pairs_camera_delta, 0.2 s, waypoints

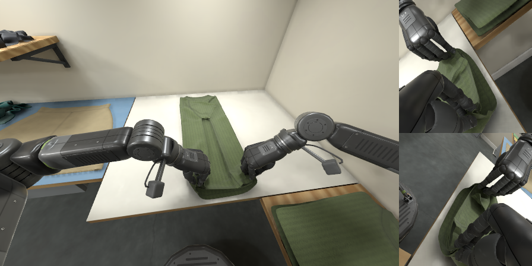R 175 140 445, -3 72 70, -99 8 -12, 0, tips 14 36 125, 23 48 125, 5 50 126, -12 47 121, -28 49 110. L -7 153 429, 1 71 70, -99 11 -10, 1, tips 16 -36 126, 24 -52 126, 4 -53 126, -13 -48 122, -28 -49 109. Base. Head -3 35. Camera 472, 1 -71 -70

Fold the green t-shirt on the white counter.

R: position x=-2 y=-23 z=-3 rotation rx=+1.5 ry=+0.9 rz=+1.0 thumb thumb_x=+3 thumb_y=+26 thumb_z=-10 index index_x=-3 index_y=-11 index_z=-4 middle middle_x=+0 middle_y=-8 middle_z=-4 ring ring_x=+0 ring_y=+1 ring_z=+1 little little_x=+0 little_y=+1 little_z=+0 | L: position x=-2 y=-23 z=-3 rotation rx=+1.2 ry=-1.3 rz=-0.8 grip=-1 thumb thumb_x=+2 thumb_y=-26 thumb_z=-10 index index_x=-4 index_y=+14 index_z=-6 middle middle_x=+0 middle_y=+8 middle_z=-4 ring ring_x=+0 ring_y=+0 ring_z=+0 little little_x=+0 little_y=-1 little_z=+0 | base forward=+0 left=+0 turn_left=+0.0 | head pan=+0.0 tilt=+0.1
